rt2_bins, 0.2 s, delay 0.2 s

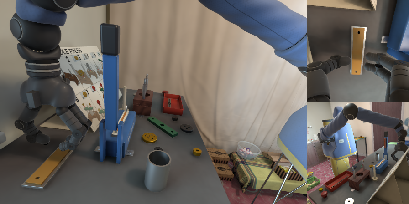R 821 206 49, -3 -1 -100, -97 -23 3, 35, tips 0 -29 159, 15 28 161, -15 28 161. Base. Camera 525 463 316, 21 -91 -36, -96 -27 12

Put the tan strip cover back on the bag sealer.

0 129 129 116 128 128 128 196 128 128 128 128 128 128 128 128 128 128 128 128
